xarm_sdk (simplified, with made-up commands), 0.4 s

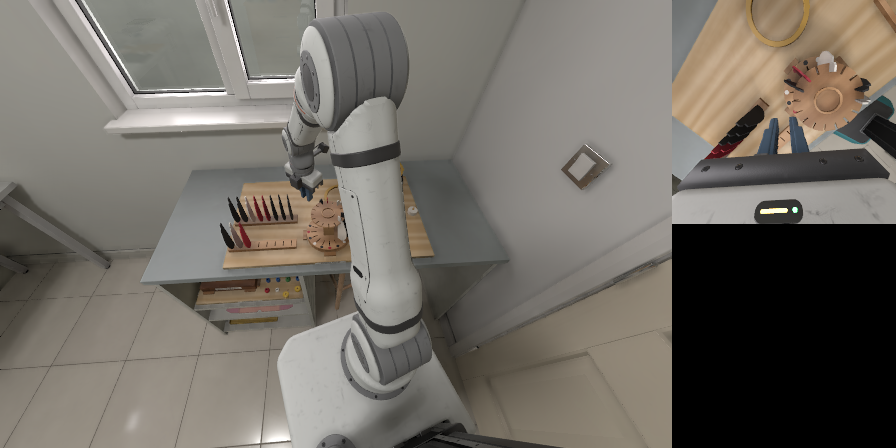R 560 17 195, 10 -3 -99, -85 -53 -7, 15. Base. Head -20 52. Camera -6 124 760, 58 -22 -78, -35 -94 0
arm.set_servo_cartesian([560.4, 17.1, 194.6, -175.9, -4.3, -58.3])
arm.set_gripper_position(115)
base.move(0.0, 0.0, 0.0)
head.move(-20.3, 51.7)

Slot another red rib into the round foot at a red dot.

arm.set_servo_cartesian([559.1, 94.3, 193.8, -179.8, 0.0, -103.2])
arm.set_gripper_position(153)
